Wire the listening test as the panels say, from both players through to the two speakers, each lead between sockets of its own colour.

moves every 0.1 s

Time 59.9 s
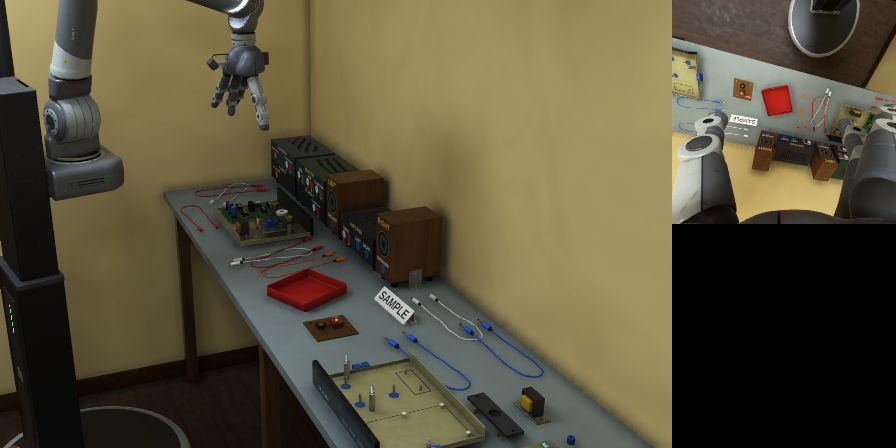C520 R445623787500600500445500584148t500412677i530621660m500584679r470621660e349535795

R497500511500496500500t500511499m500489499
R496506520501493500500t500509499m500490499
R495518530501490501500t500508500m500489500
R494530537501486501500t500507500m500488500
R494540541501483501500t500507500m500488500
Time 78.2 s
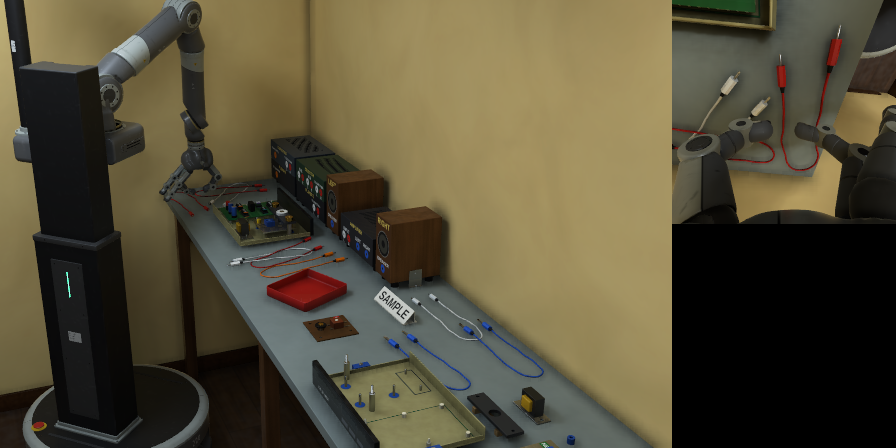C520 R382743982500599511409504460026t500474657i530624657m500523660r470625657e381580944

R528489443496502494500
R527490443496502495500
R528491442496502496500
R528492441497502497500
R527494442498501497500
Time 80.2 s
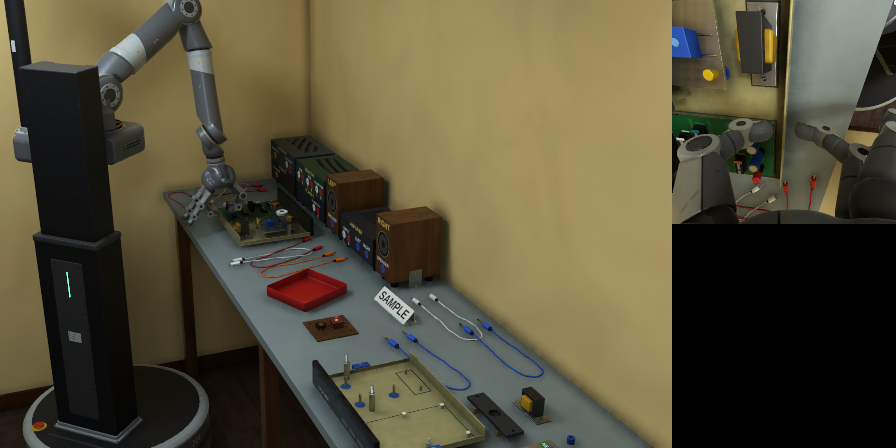C520 R409743926510599504408511463026t500474658i530624657m500523660r470625657e382580942

R499520499500501500500
R500514500
R500507500
hold
hold
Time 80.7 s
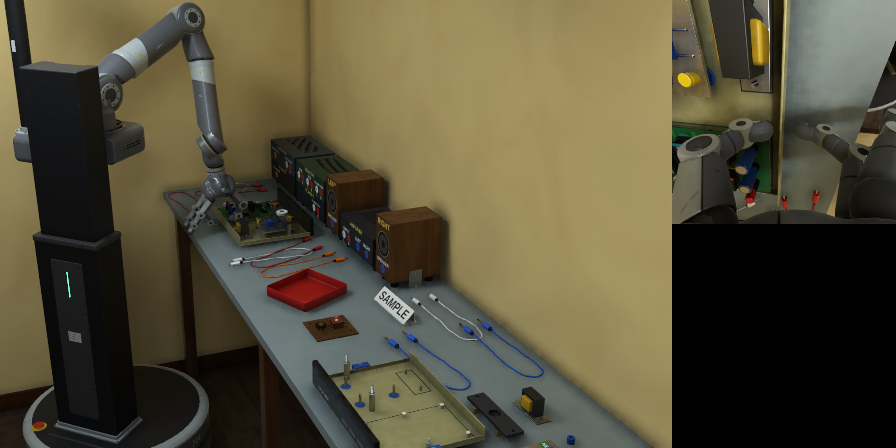C520 R409750926510599504407511464026t500474658i530624657m500523660r470625657e383587947

Rt500506501m500495500
hold
Rt500506500m500495500
Rt500504500m500495500
Rt500503500m500495500
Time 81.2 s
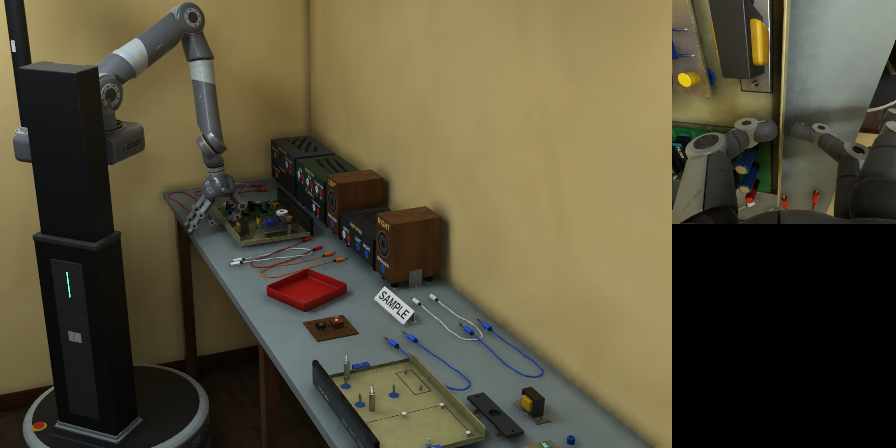C520 R409750926510599504407511464013t500480658i530624657m500517660r470625657e383587947

Rt500503500m500495500
Rt500504500m500495500
Rt500504500m500495500
Rt500504499m500495499
Rt500499499m500495500
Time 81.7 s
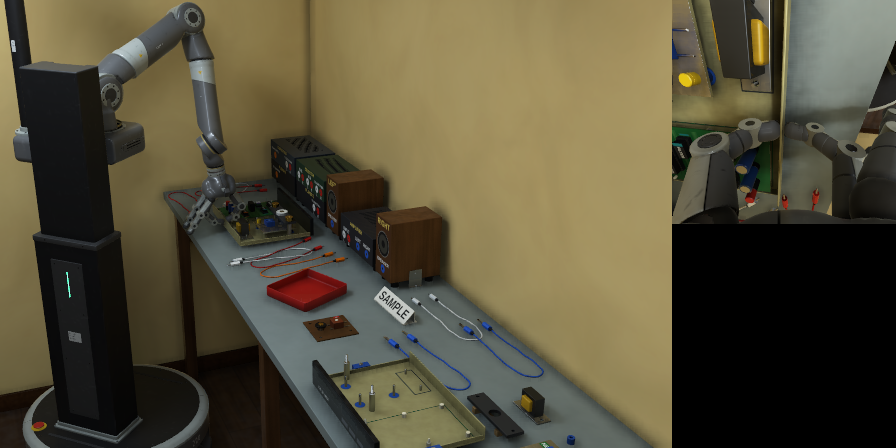C520 R409750926510599504407511464002t500484659i530624657m500510660r470625657e383587947

R499500500t500503497i500498501m500495497r500498502
R496500499t500507495i500493506m500489493r500493506
R493500497t500513492i500493506m500483487
R488499495t500514491i500492506m500484488r500492506
R483499493t500515491i500492506m500485490r500492506
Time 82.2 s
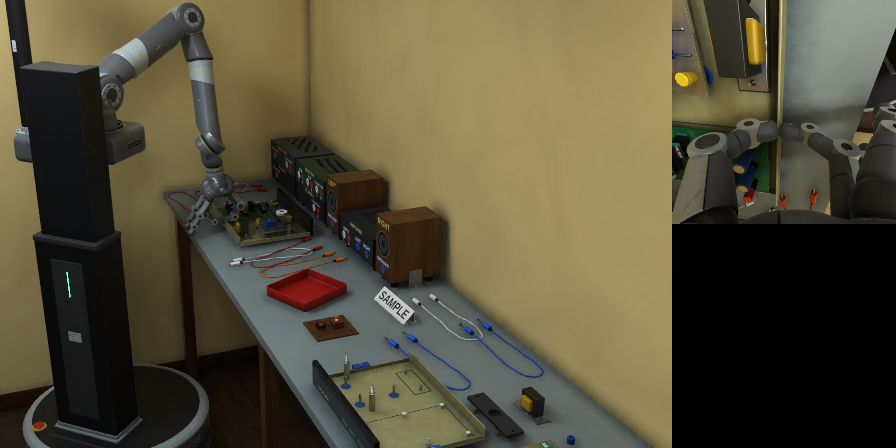C520 R408750925510599504407511464000t500482658i530616664m500503657r470617664e382587948

R478500491i500492506m500486490r500492506
R477500491i500492505r500492505
R480500492i500492505r500492505
R484500493t500513493i500495503m500490493r500495503
Rt500505498i500502499m500496498r500502499
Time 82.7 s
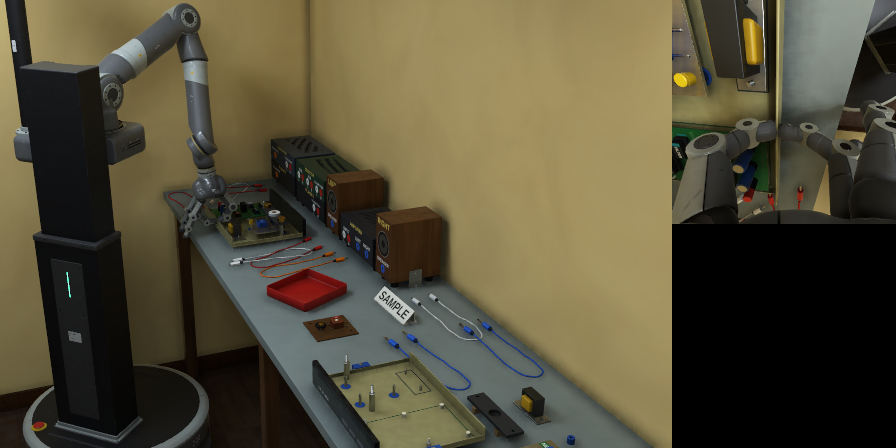C520 R401750923510599504407510463000t500481659i530605671m500502656r470606671e379588951

R491500496t500499500i500505497m500501500r500505497
Rt500498499i500505497m500503500
Rt500498499m500505501
Rt500498499m500506501
Rt500492498i500507495m500517502r500507495
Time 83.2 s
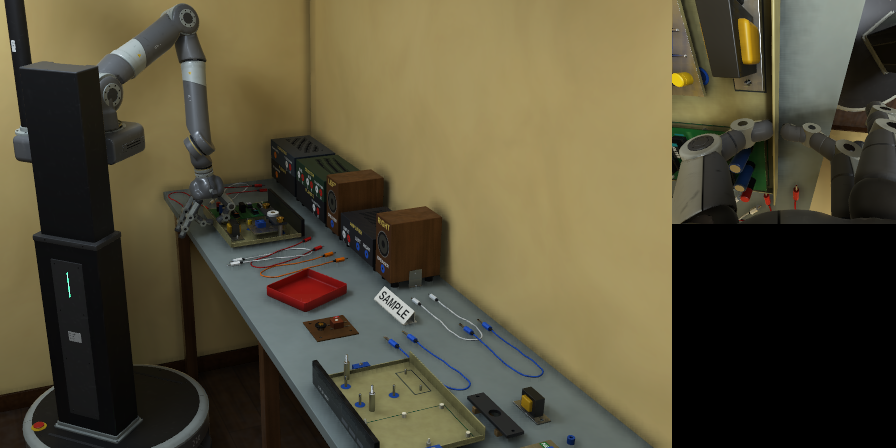C520 R400750922510599504407510463009t500475659i530611668m500507657r470611668e378589952

Ri500510492m500516503r500510492
Rt500493499i500511492m500513503r500511492
Rt500500499i500508494r500508494
Rt500505500i500505496m500503501r500505496
Ri500502498
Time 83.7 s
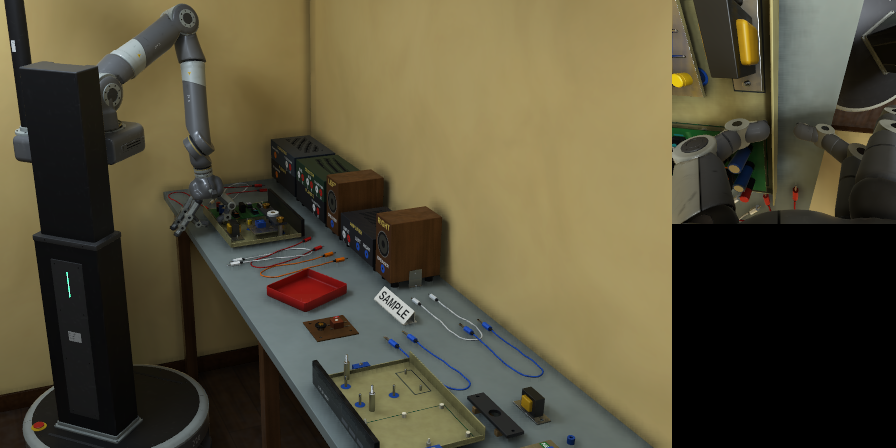C520 R400750922510599504407511464028t500471657i530623658m500523660r470624658e377589952

R500499500
R500495500i500502498
R500490500i500504496r500502498
R500484500
R500480500
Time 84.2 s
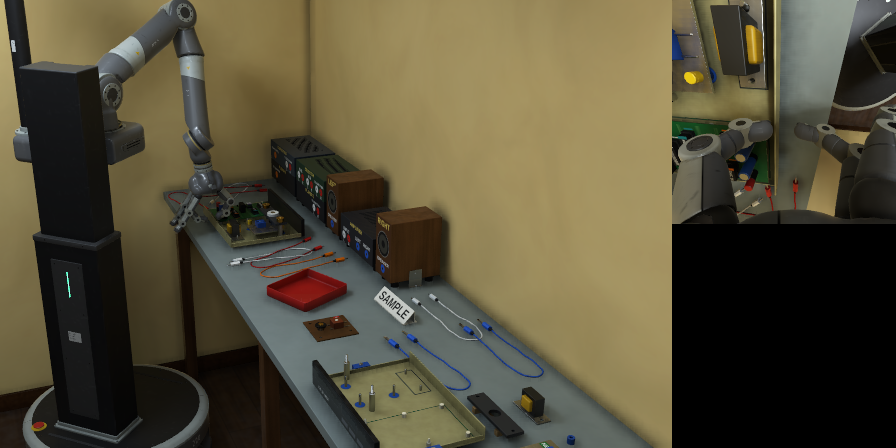C520 R400744922510599504407511464026t500474658i530622660m500523660r470623659e376584950

R500482500
R500487500
R500494500
hold
hold
hold
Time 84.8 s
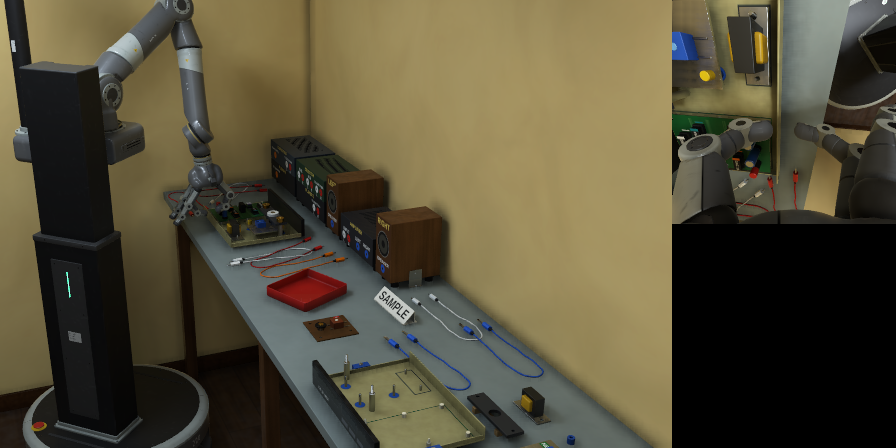C520 R399740922510599504407511464026t500474658i530622660m500523660r470623659e375578947

R501504501
R502510501
R504517502499499501500
R505521503500498500500
R504518501500499500500
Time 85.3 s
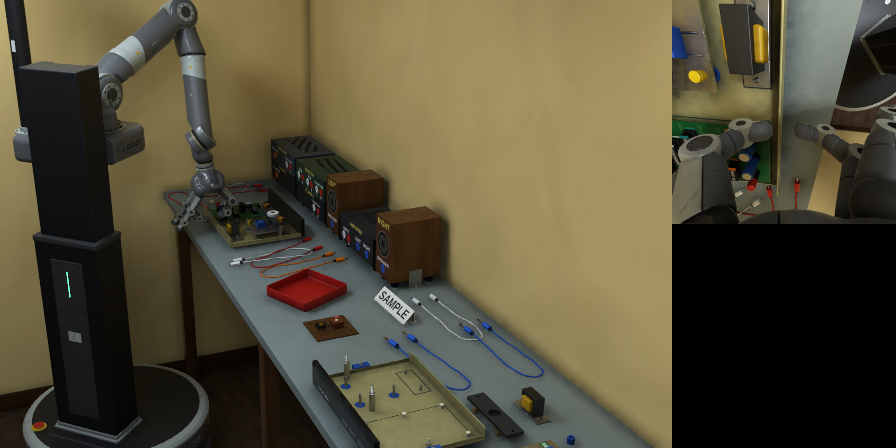C520 R401747923509600504408510462026t500474658i530622660m500523660r470623659e377585950

R502511500
R501505500
hold
hold
Rt500504500i500503497m500496500r500502498
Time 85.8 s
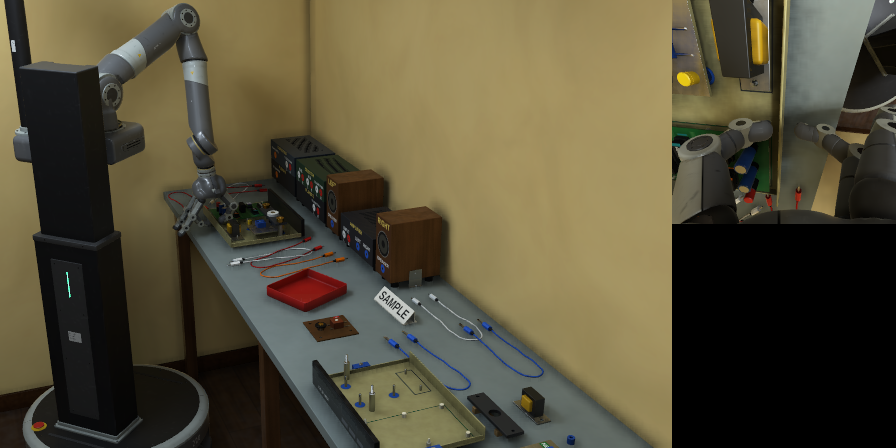C520 R402750923509600504408510462026t500474658i530622660m500523660r470623659e378588951

Rt500505500m500495500
Rm500495500
Rt500504500m500495500
Rt500503500m500495500
Rt500503500m500495500
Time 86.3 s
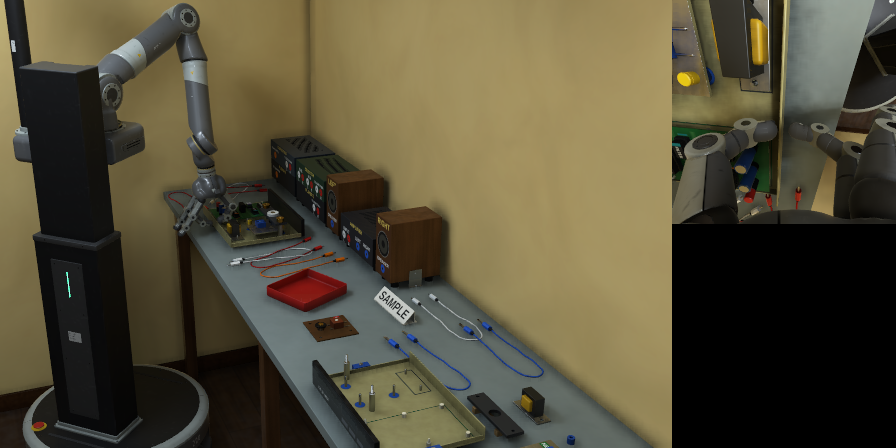C520 R402750923509600504408510462012t500480658i530621660m500515660r470622659e378588951

Rt500504500m500495500
Rt500504500m500495500
Rt500504500m500495500
Rt500500499m500495500
Rt500502498i500503498m500496497r500502498
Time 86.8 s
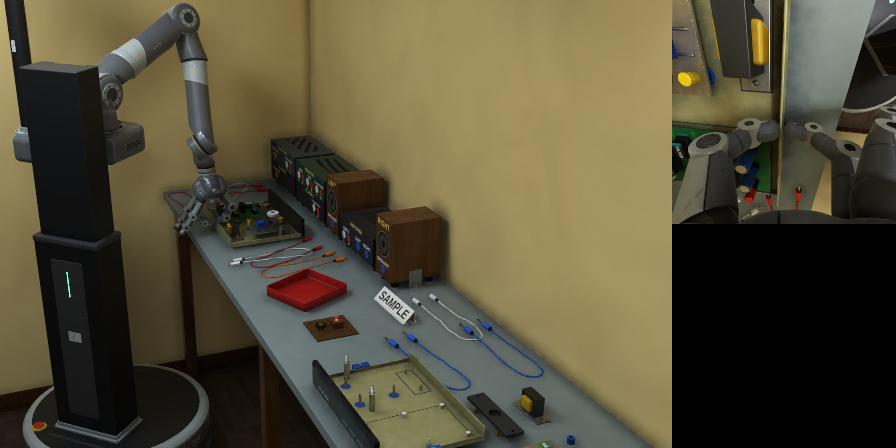C520 R402750923509600504408510462002t500483658i530621660m500508660r470622659e378588951

Rt500507495i500499500m500490492r500498501
R499500500t500512492i500495504m500483487r500495504
R497500499t500513492i500492506m500483489r500493506
R494499498t500514492i500492506m500482489r500494504
R491499497i500492506r500495503
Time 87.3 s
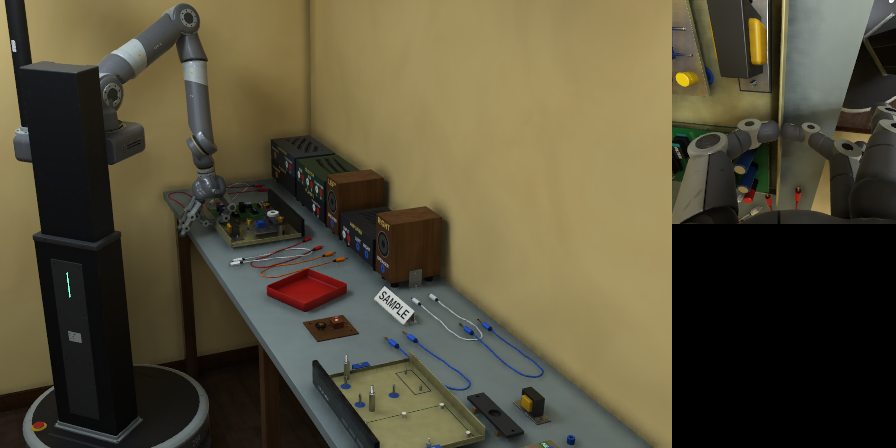C520 R401750923509600504408510462000t500484657i530614666m500505658r470611668e378589952

R489499496i500492505r500496503
R490499496i500492505r500493505
Rt500516491i500492505r500493504
Ri500492505r500499501
Ri500492504m500484489r500502499
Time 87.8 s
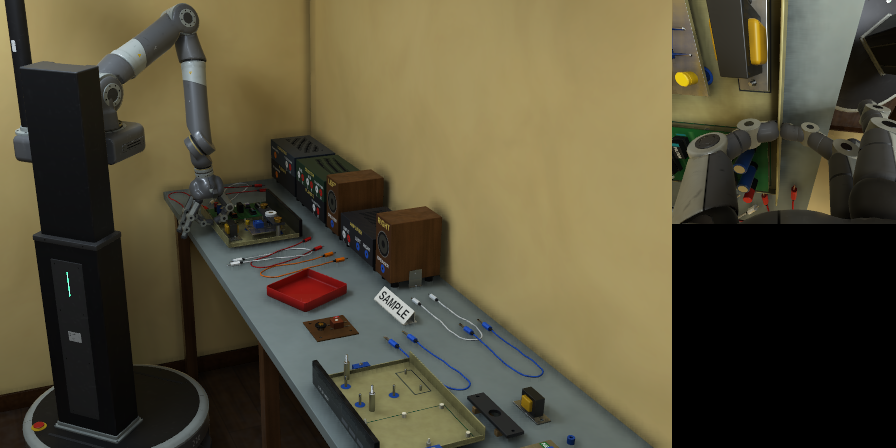C520 R399750922509600504408509462000t500483658i530602673m500504658r470606672e377589952

R495500498r500499500
R494500498r500500499
R493500497i500496501r500501499
hold
Rt500512493i500499501m500488492r500505497
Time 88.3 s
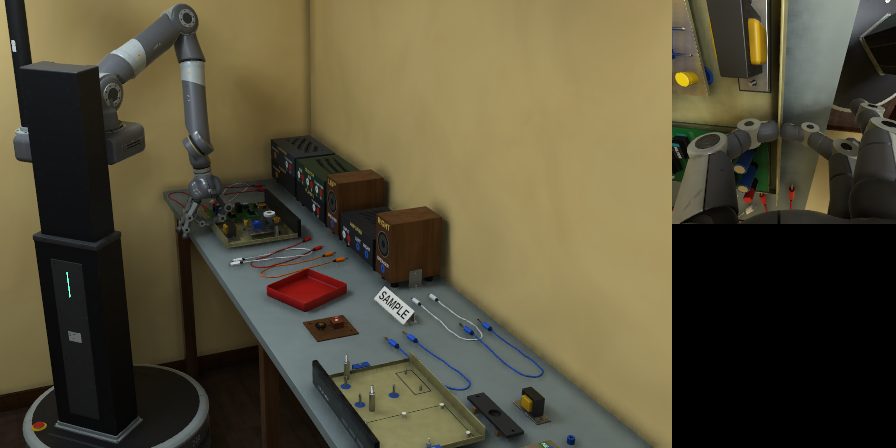C520 R398750922509600504408509462000t500483658i530594676m500504658r470602674e377589953

Rt500504498i500502500m500496498r500501499
Rt500499500i500502499m500501500r500499500
Rt500498500i500501499m500502500
Rt500497500m500504500
Rt500496500m500505500
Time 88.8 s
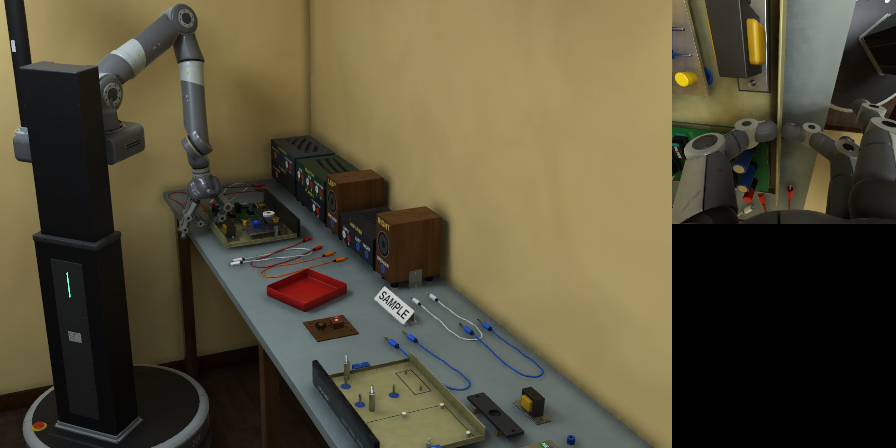C520 R397750921509600504408510462004t500480658i530597675m500507658r470596678e376589953

Rt500488501i500513493m500516501r500512493
Rt500487501i500520488r500518489
Rt500493499i500520488m500512501r500524484
Rt500501499i500515489r500516489
Rt500505499i500509493
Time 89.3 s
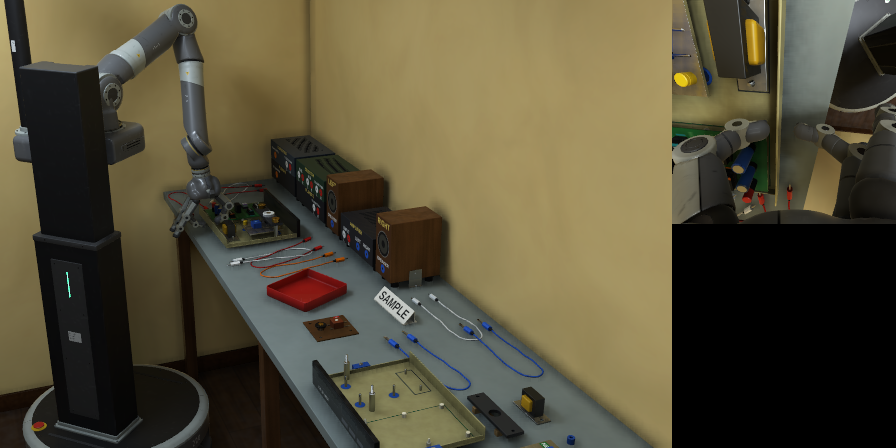C520 R397750921509600504408510462029t500471658i530620661m500523660r470617664e376590954

Ri500506495r500505496
R500499500r500507494
R500494500
R500488500
R500483500
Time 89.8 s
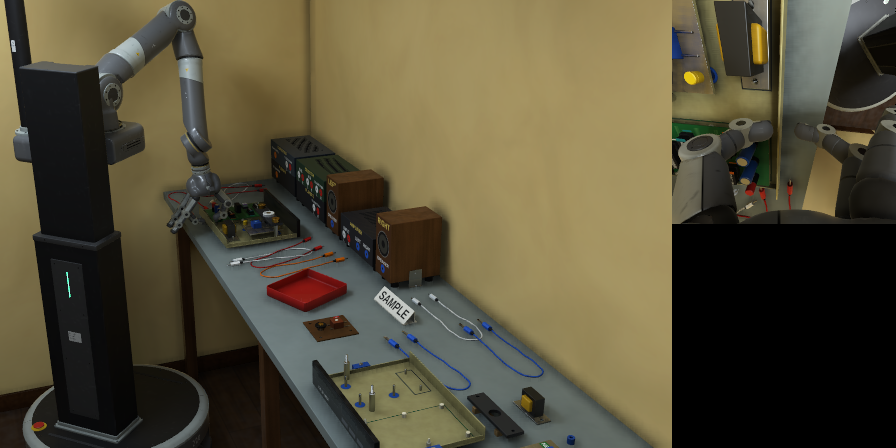C520 R397746921509600504408510462026t500474658i530625657m500523660r470624658e375587952

R499481500r500501499
R500487500
R500496500500499500500
hold
hold
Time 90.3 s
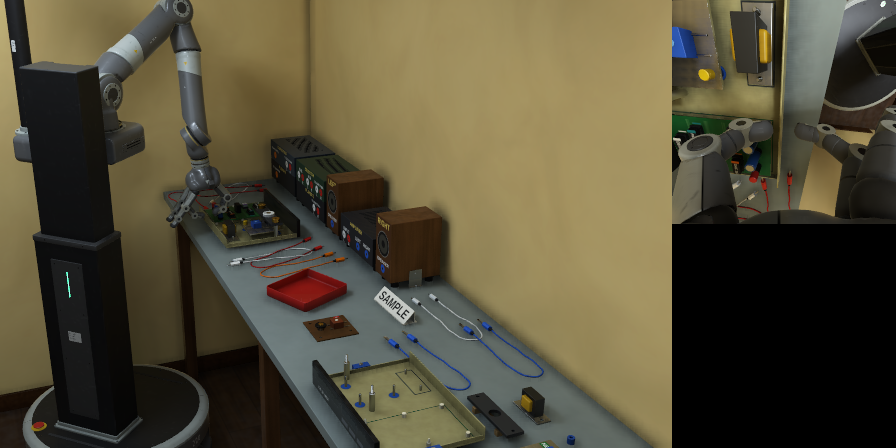C520 R397742921509600504408510461026t500474658i530625657m500523660r470623658e374580949

R500497501500504500500t500504500m500496501
R500493503500510500500t500505500
R499490510500519501500m500495500
R497490517500527502500t500499500m500499500
R497491525500534502500t500503498i500498501m500493497r500499500
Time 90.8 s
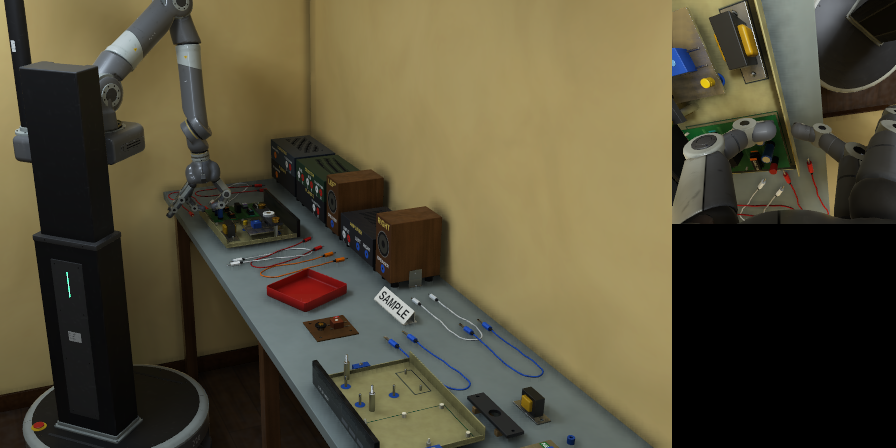C520 R396738927508600501401508494018t500478658i530624657m500519660r470623658e375573943

R497493529500538502500t500502500i500500499m500499500r500502498
R497495532500540502500t500503499i500499500m500494498r500501499
R497497531500540502500t500507497i500495505m500489495r500499500
R496498531501540502500t500500501i500502499m500502501r500505496
R497499530502540502500t500499501r500505496
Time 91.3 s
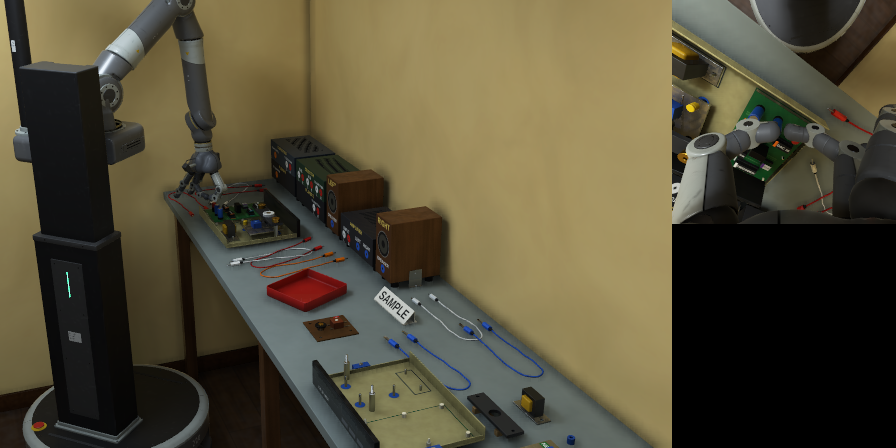C520 R394735944504600496425506566007t500482657i530623659m500512658r470619662e378569936

R497500529502540502500r500508493
R497501528502540502500i500501499r500504497
R497501528502540501500
R497501529502540500500
R498501529502540500500i500501499
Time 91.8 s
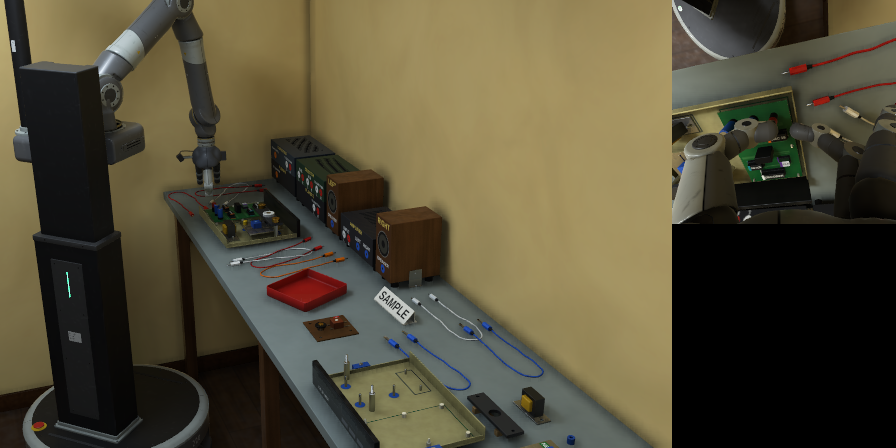C520 R393736960500600498494502600014t500480658i530623658m500518660r470624657e376571940

R498502528503540500500i500502498
R497503527502540500500e484507518
R497503528502540499500
R497503529502540498500
R497504528502540498500
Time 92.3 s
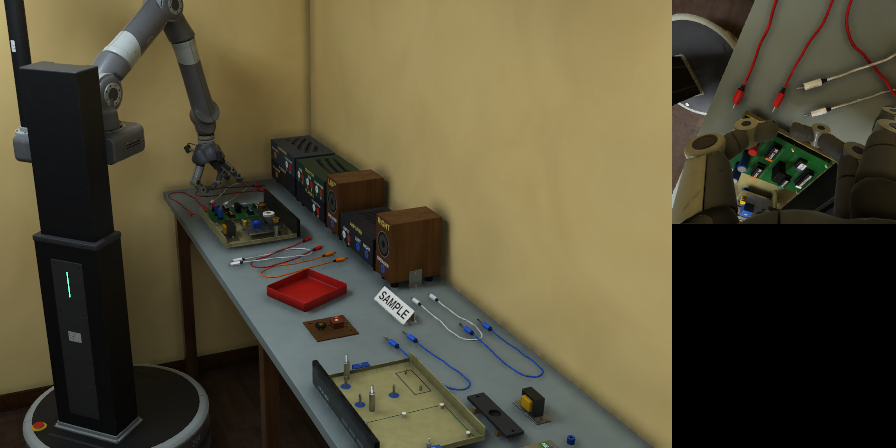C520 R391738975502600501566498575014t500480658i530623659m500518660r470625657e366575950

R497505528502540499500
R497505529501540498500
R497506528501539498500
R496507527501537498500
R497509522500533498500
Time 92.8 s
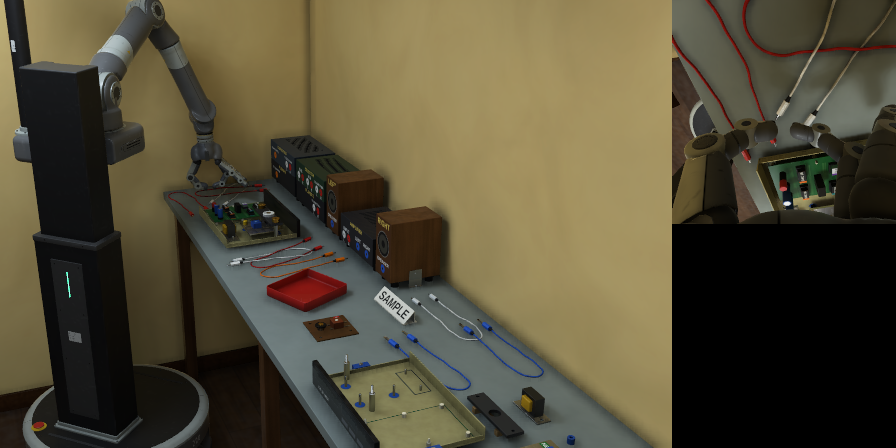C520 R389741991505600500599495510014t500480658i530623659m500518660r470625657e349584963

R498510517500527498500
R499508509501519498500
R500505502501511499500
R501503499500505499500
hold
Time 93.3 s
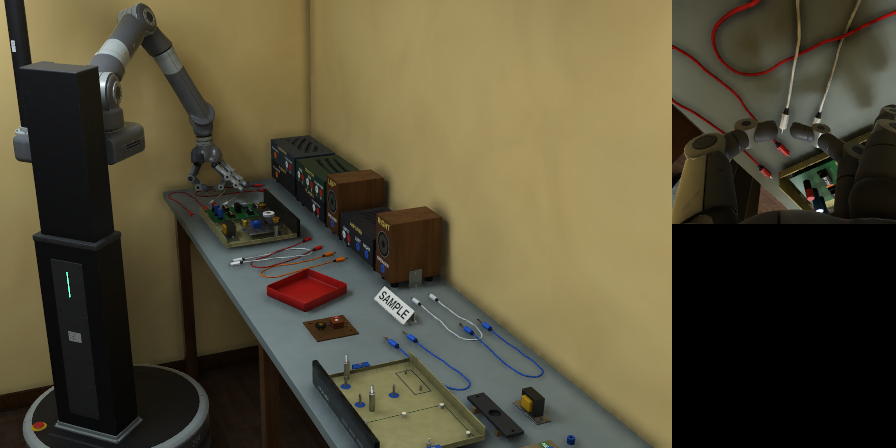C520 R389745994507600499598493483014t500480658i530623659m500518660r470625657e340591968

hold
hold
R502501501
R503504503
R504510503500499501500
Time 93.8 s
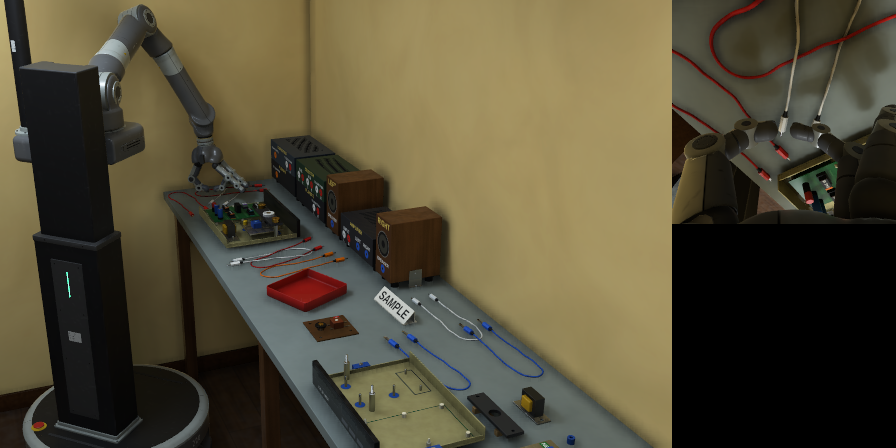C520 R390746995507600499598493484014t500480658i530623659m500518660r470625657e341592969

R504516503
R504518502501499500500
R503517502501499500500t500504500i500502498m500496500
R501513501t500505500m500495500
R501508500m500495500
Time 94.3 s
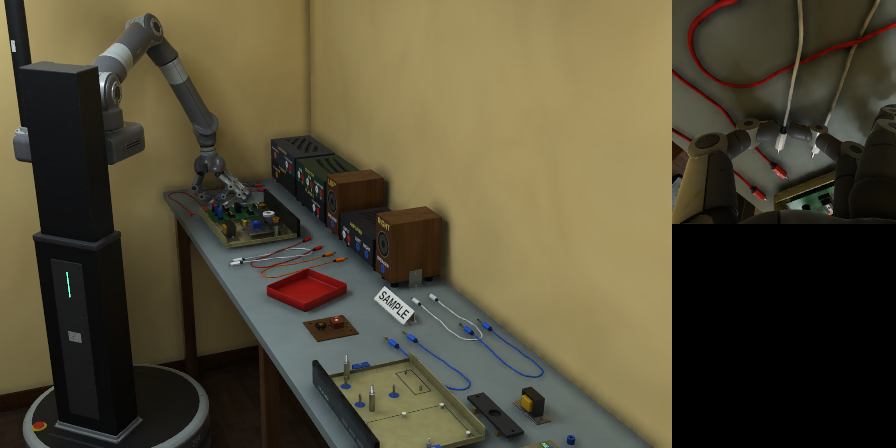C520 R391754996506600499599494485008t500483658i530622659m500514660r470625657e345599971

R501503500t500504500m500495500
Rt500504500m500495500
R500500500m500495500
Rt500504500m500496500
R500499500t500500499m500499499
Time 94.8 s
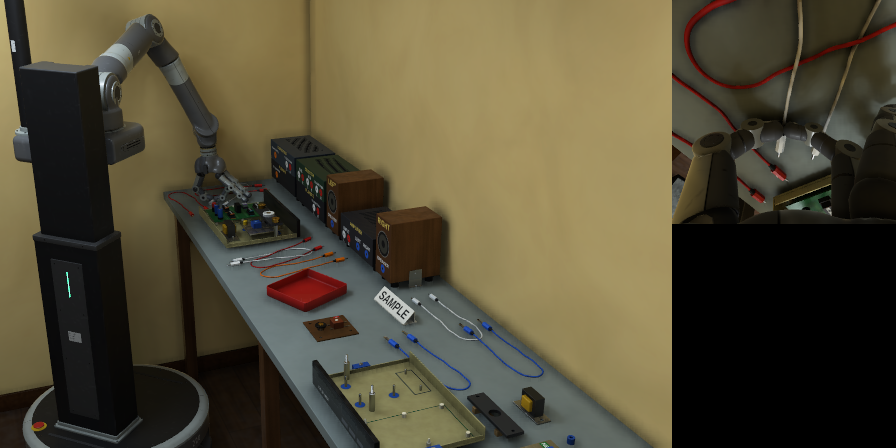C520 R392755996506600499599494485000t500487658i530622659m500509661r470625657e346600971

R500497500t500503498i500501499m500494497r500497502
R500494500i500499501r500493506
R500490500t500504498i500497503m500493497r500493506
R500486499i500496503m500493496r500493505
R500484499i500493505r500492506
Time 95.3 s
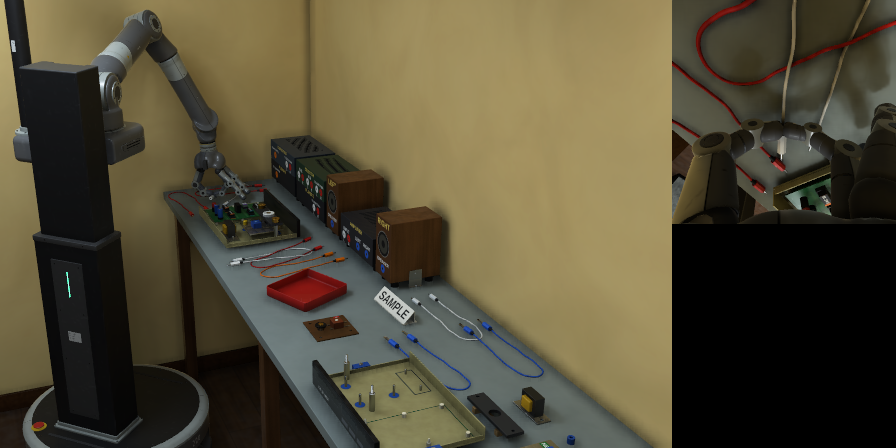C520 R392750996507600500599493485000t500487658i530618663m500508660r470616664e345596970

R500486500i500493506m500495497r500492506
R500491500i500492506r500492505
R500495500i500492505r500492505
Ri500494504r500492505
Ri500496502r500492505
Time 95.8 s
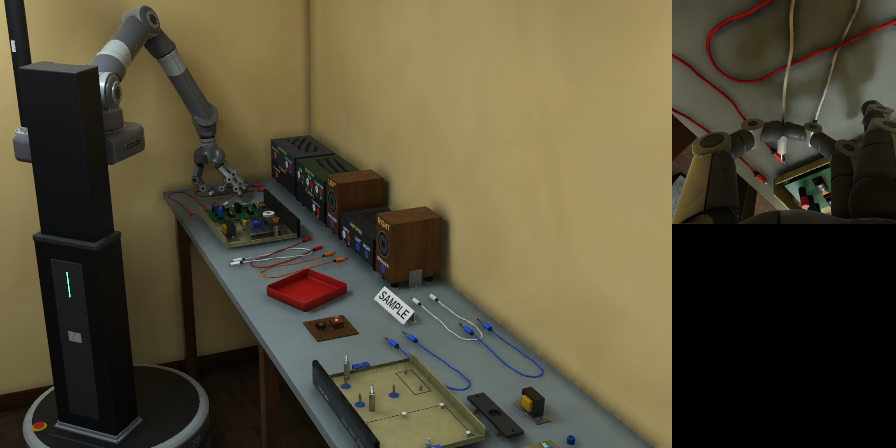C520 R392746996506600500599494485000t500487658i530607671m500508660r470604672e343593969

Ri500495502r500493504
R500499500
R500492500i500495503
R501483500500498500500i500495502
R503467502500490500500
